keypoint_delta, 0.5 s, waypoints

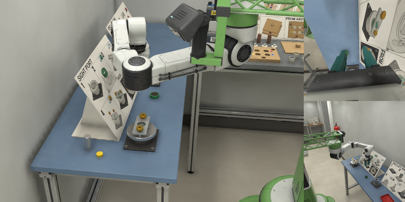R -57 745 1414, 0 100 1, -100 0 3, 49. Base. Camera 886, 0 52 85, 100 0 0

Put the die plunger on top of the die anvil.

R449488310500500494500500500 B500500500
